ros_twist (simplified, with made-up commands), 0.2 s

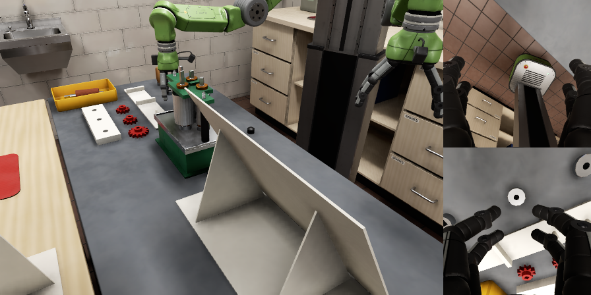R 470 -367 904, 0 0 -100, 71 70 0, 39, tips 18 -28 147, 18 27 146, -18 27 147, -18 -27 147. L 455 336 1059, 0 0 -100, 32 -95 0, 126, tips 18 74 147, 18 -74 147, -18 -74 147, -18 74 147. Base. Camera 1182 472 1345, -65 -55 -52, -65 76 -1

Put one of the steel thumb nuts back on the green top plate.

right_twist: {linear: {x: -0.068, y: 0.074, z: -0.084}, angular: {x: 0.00, y: 0.00, z: 0.00}}
right_gripper: {position: 0.026}
right_thumb: {thumb_x: 0.000, thumb_y: 0.026, thumb_z: 0.000}
right_index: {index_x: 0.000, index_y: -0.052, index_z: 0.005}
right_middle: {middle_x: 0.000, middle_y: -0.027, middle_z: 0.000}
right_ring: {ring_x: 0.000, ring_y: 0.030, ring_z: 0.002}
left_twist: {linear: {x: 0.000, y: 0.000, z: 0.000}, angular: {x: 0.00, y: 0.00, z: 0.00}}
left_gripper: {position: 0.126}
left_thumb: {thumb_x: 0.000, thumb_y: 0.000, thumb_z: 0.000}
left_index: {index_x: 0.000, index_y: 0.000, index_z: 0.000}
left_middle: {middle_x: 0.000, middle_y: 0.000, middle_z: 0.000}
left_ring: {ring_x: 0.000, ring_y: 0.000, ring_z: 0.000}
cmd_vel: {linear: {x: 0.000, y: 0.000}, angular: {z: 0.00}}
